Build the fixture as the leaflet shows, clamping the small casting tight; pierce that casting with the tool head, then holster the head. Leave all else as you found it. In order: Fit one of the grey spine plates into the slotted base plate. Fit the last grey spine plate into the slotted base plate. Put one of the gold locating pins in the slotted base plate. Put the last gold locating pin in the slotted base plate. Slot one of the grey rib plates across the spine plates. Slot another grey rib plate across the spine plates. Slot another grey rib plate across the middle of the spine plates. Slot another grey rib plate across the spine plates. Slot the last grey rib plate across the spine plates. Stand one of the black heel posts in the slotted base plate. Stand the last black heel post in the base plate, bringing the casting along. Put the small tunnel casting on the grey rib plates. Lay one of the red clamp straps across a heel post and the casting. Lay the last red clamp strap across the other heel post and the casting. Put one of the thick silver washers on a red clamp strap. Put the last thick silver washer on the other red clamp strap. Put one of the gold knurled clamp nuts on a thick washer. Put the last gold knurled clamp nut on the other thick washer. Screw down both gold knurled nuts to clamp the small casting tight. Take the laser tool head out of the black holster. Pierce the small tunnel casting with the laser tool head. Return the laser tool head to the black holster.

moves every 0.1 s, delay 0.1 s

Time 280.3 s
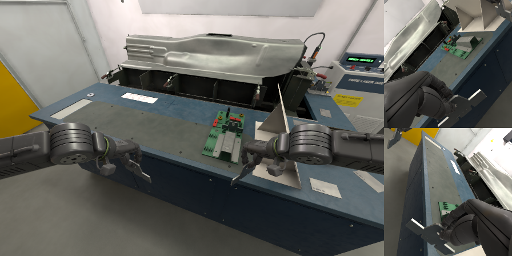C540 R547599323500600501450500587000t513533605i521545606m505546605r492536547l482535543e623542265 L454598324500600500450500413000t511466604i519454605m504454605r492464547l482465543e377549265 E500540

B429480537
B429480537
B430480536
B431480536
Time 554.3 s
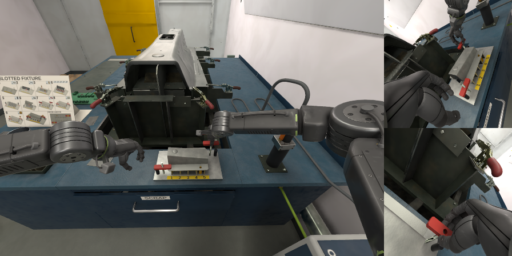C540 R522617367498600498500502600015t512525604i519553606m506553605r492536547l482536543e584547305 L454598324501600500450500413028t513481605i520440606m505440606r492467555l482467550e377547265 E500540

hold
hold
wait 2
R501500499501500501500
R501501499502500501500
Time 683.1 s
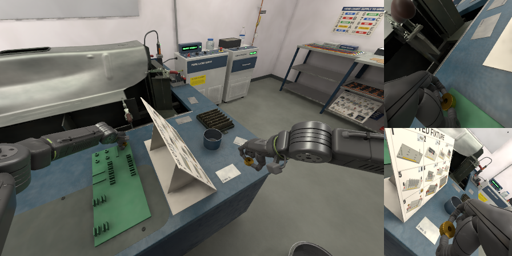C540 R547598324500600500451500587012t514521591i515556592m506537553r492536547l482535542e623545265 L412641384500600500515500401013t514480591i514444591m505463561r492466555l482467550e400565295 E500540

Lt500495498i501506498m500500497
Lm500500497r500500498l501500498
Lr500500498
Lt500496499m500500497r500500498l501500498
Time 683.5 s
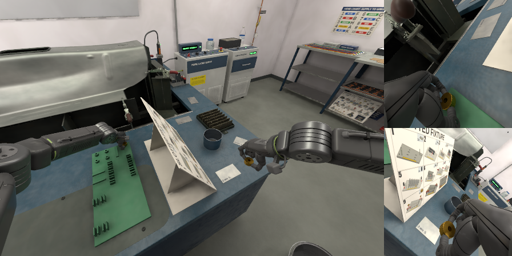C540 R547598324500600500451500587012t514521591i515556592m506537553r492536547l482535542e623545265 L412641384500600500515500401012t514478590i515444592m505463558r492466552l483467547e400565295 E500540

hold
Lm500500498r500500498l500500498
Lm500500498r500500498
L500493499
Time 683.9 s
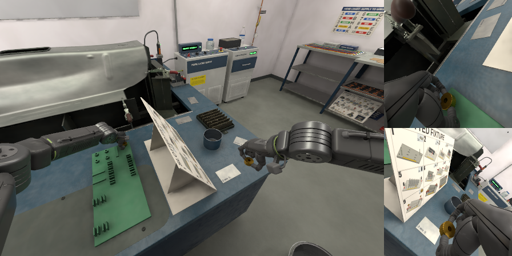C540 R547598324500600500451500587012t514521591i515556592m506537553r492536547l482535542e623545265 L412641384500600500515500401012t514478591i514444592m505463555r492466549l482467545e400565295 E500540

L500483499
L501470495m500499498r500499499l500499499
L502461487e484476489
L507457477500502500500
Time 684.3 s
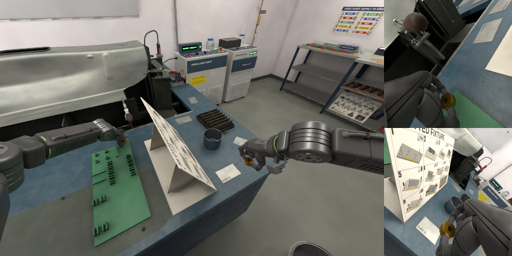C540 R547598324500600500451500587012t514521591i515556592m506537553r492536547l482535542e623545265 L412633383500600500515500401012t514478591i514444592m505462553r492466548l482466544e396561292 E500540

L514459467500506500500
L522464460500510500500r500499499l500499499
L530469455500514500500
L535472451499516499500
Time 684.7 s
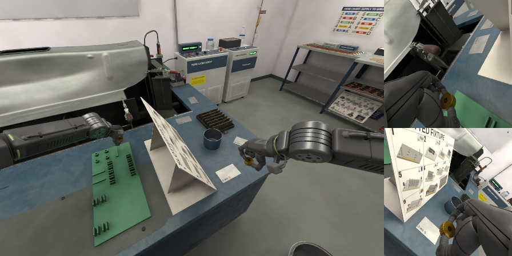C540 R547598324500600500451500587012t514521591i515556592m506537553r492536547l482535542e623545265 L418621371499600501506501400012t514478591i514444592m505462552r492465547l482465543e387553283 E500540

L538474449499518499500
L538475449499518499500e485490476
L539476449499518500500
L539476449499518500500
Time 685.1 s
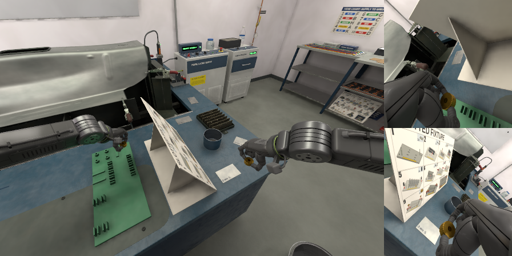C540 R547598324500600500451500587012t514521591i515556592m506537553r492536547l482535542e623545265 L431613355500600501486501401012t514478591i514444592m505462552r492465547l482465543e381551274 E500540

L539476449499519500500
L538476449499519499500
L538476449499519499500
L537477450499518499500
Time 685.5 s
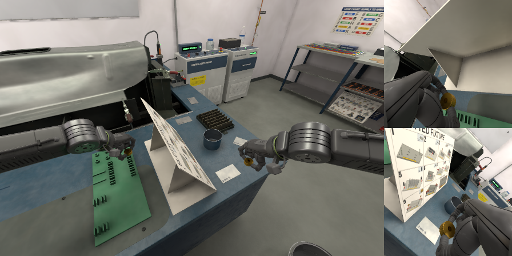C540 R547598324500600500451500587012t514521591i515556592m506537553r492536547l482535542e623545265 L444605338500600501465501406012t514478591i514444592m505462552r492465547l482465543e378549268 E500540

L535478453499517500500
L527483463499513500500
L516489477
L507495490
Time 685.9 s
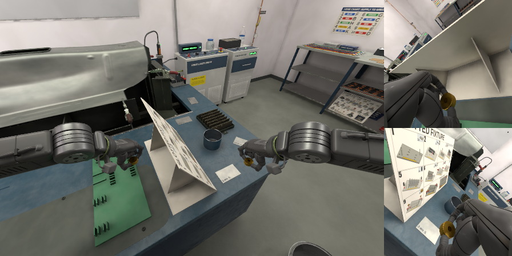C540 R547598324500600500451500587012t514521591i515556592m506537553r492536547l482535542e623545266 L453598325500600501450501413012t514478591i514444592m505462552r492465547l482465543e377548266 E500540

hold
hold
hold
hold
B498498502
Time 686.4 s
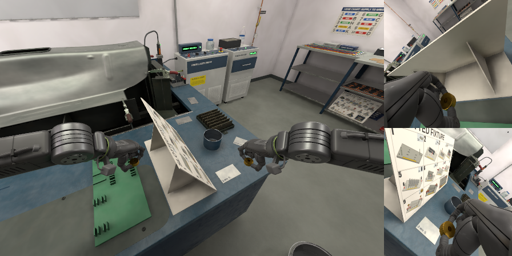C540 R547598324500600500451500587012t514521591i515556592m506537553r492536547l482535542e623545265 L454598324500600501450500414012t514478591i514444592m505462552r492465547l482465543e377548266 E500540

B495495505
B493492507
B491490509
B488487511
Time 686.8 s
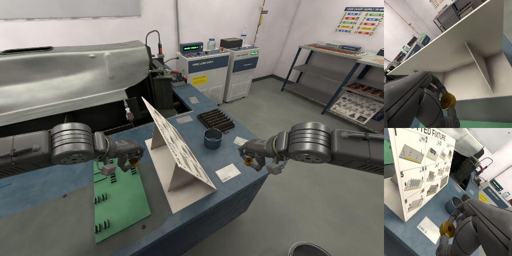C540 R547598324500600500451500587012t514521591i515556592m506537553r492536547l482535542e623545265 L454598324500600501450501414012t514478591i514444592m505462552r492465547l482465543e378548264 E500540

B486484513
B484482516
B481480518
B479477520
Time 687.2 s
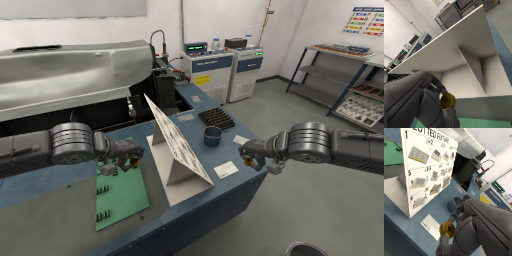C540 R547598324500600500451500587012t514521591i515556592m506537553r492536547l482535542e624545265 L454598324500600500450500414012t514478591i514444592m505462552r492465547l482465543e378548263 E500540

B477474523
B475472525
B473470526
B471468528
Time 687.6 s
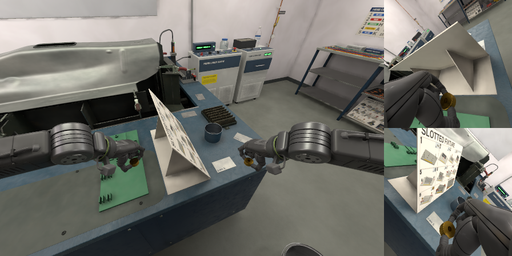C540 R547598324500600500451500587012t514521591i515556592m506537553r492536547l482535542e624545265 L454598324500600501450500414012t514478591i514444592m505462552r492465547l482465543e378548263 E500540

B469465531
B468463532
B466461534
B464459536
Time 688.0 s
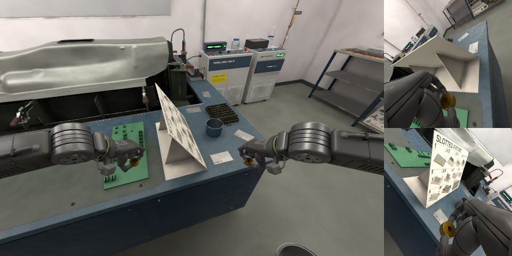C540 R547598324500600500451500587012t514521591i515556592m506537553r492536547l482535542e624545265 L454598324500600501450501414012t514478591i514444592m505462552r492465547l482465543e379548262 E500540

B462457537
Lt500497499i501507497r499499500 B461455539
B460453540
B459452542
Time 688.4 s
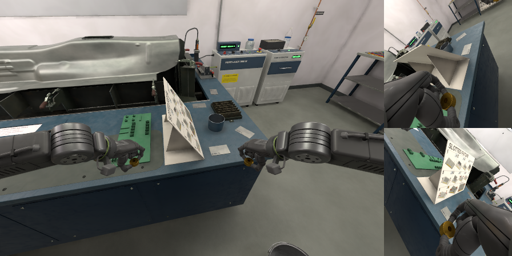C540 R547598324500600500451500587012t514521591i515556592m506537553r492536547l482535542e625545265 L454598324500600501450501414012t514478591i514444592m505462552r491464547l482465543e379548262 E500540

B457451543
B456449544
B455447545
B454446546
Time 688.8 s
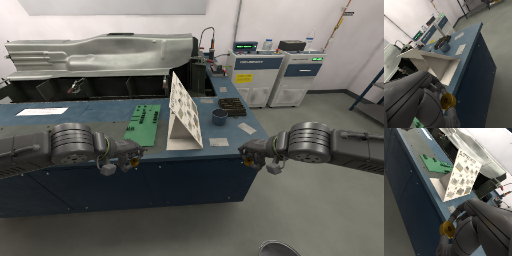C540 R547598324501600500451500587012t514521591i515556592m506537553r492536547l482535542e625545265 L454598324500600501450501414012t514478591i514444592m505462552r491464547l482465543e379548261 E500540

B453446547
B452445548
B451443549
B451442550
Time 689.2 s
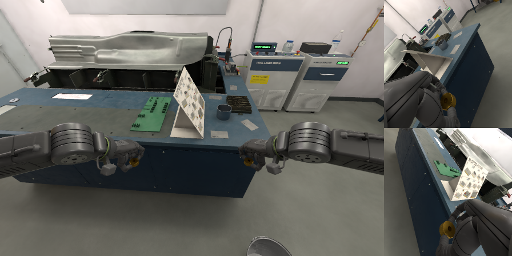C540 R547598324500600500451500587012t514521591i515556592m506537553r492536547l482535542e625545265 L454598324500600501450501414012t514478591i514444592m505462552r491464547l482465543e380548261 E500540

B451442550
B451442550
B450442550
B450441551
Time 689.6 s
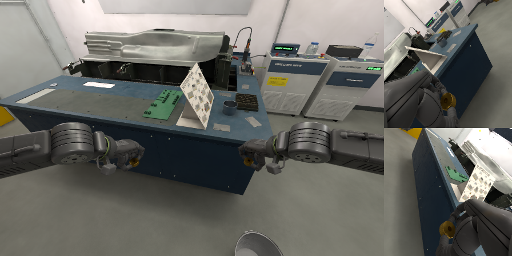C540 R547598324500600500451500587012t514521591i515556592m506537553r492536547l482535542e625545265 L454598324500600501450501414012t514478591i514444592m505462552r491464547l482465543e379548261 E500540

B450441551
B450441551
B450442550
B450442550
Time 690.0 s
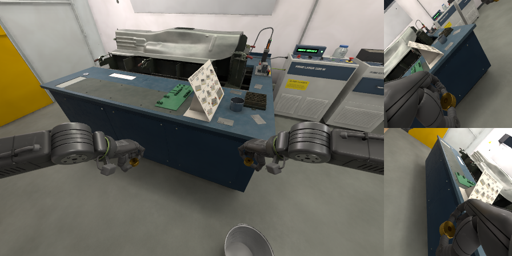C540 R547598324500600500451500587012t514521591i515556592m506537553r492536547l482535542e625545265 L454598324500600501450501414012t514478591i514444592m505462552r491464547l482465543e379548261 E500540

B450442550
B451443549
B452444548
B453444548
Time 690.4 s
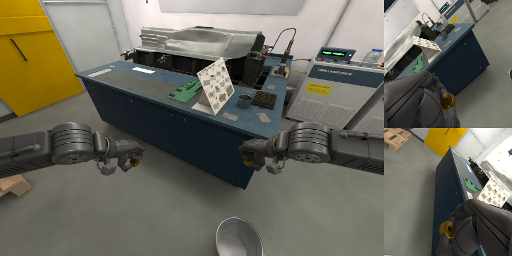C540 R547598324500600500451500587012t514521591i515556592m506537553r492536547l482535542e625545265 L454598324500600501450501414012t514478591i514444592m505462552r491464547l482465543e379548261 E500540

B453445548
B454446547
B455448545
B456449544
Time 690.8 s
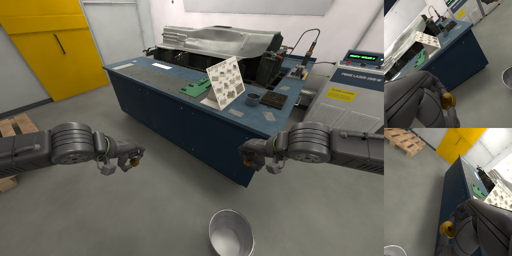C540 R547598324500600500451500587012t514521591i515556592m506537553r492536547l482535542e625545265 L454598324500600501450501414012t514478591i514444592m505462552r491464547l482465543e379548262 E500540

B457450543
B458452542
B459454540
B461455539
